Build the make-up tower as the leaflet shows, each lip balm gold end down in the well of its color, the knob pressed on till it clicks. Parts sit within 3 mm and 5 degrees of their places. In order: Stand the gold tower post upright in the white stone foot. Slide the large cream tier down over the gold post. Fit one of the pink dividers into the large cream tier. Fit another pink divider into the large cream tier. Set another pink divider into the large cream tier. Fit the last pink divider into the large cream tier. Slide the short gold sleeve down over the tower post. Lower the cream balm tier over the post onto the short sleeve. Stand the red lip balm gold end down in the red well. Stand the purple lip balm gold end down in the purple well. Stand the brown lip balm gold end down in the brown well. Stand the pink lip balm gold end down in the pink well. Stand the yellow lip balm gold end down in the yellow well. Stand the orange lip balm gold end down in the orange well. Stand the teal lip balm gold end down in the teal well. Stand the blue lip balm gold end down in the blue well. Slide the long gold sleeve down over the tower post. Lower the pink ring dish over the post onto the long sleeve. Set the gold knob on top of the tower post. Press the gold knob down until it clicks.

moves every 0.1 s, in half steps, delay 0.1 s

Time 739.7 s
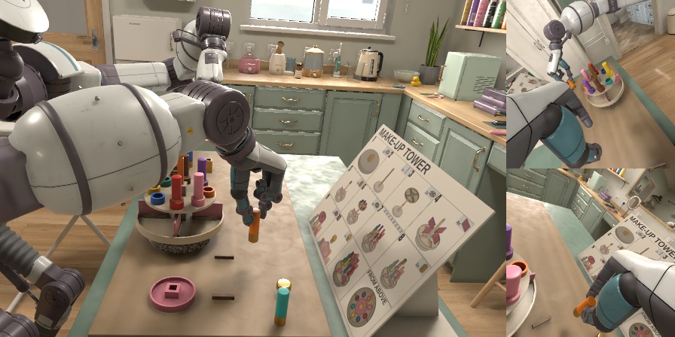C523 R508590417503600503577496564005t521539653i524574655m509555579e401555325 L476572506500600501482499598020t521470653i522414655m508445593e434570622

R435446566500514500500
R433448567500514502500e500458504
R433448565500514502500e502452510
R440452562500514502500e506458512
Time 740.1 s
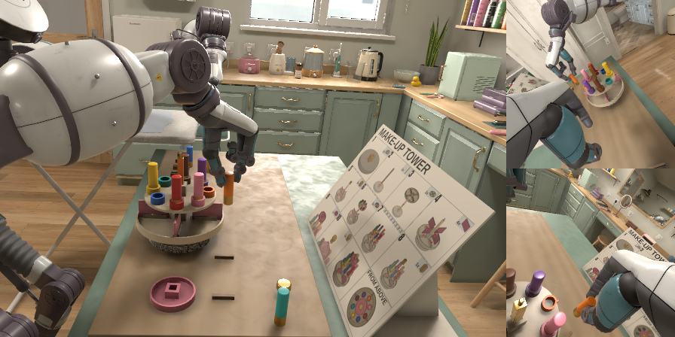C523 R493578432503600502583496555005t521539653i524574655m509555579e400546326 L476572506500600501482499598020t521470653i522414655m508445593e434570622

R448464554500512502500e508462514
R468488534
R486512514500502500500
R496524502
